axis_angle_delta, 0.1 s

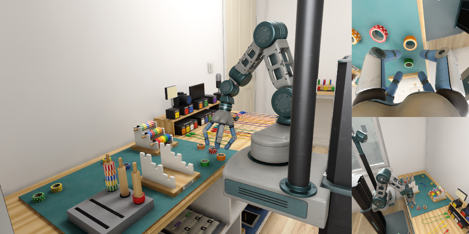R 341 -127 871, 9 33 -94, -50 83 24, 68, tips 0 -44 158, 44 0 157, 0 43 157, -43 0 157. Base. Camera -181 799 1294, 61 -75 -26, -78 -62 -7

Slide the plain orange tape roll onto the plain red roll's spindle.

position: 0.0 0.0 -2.8; rotation: -0.30 -0.31 -0.90 0.1; gripper: 7.0; thumb: 0.0 -0.1 0.0; index: 0.1 0.0 0.0; middle: 0.0 0.1 0.0; ring: -0.1 0.0 0.0
base: 0.0 0.0 0.0
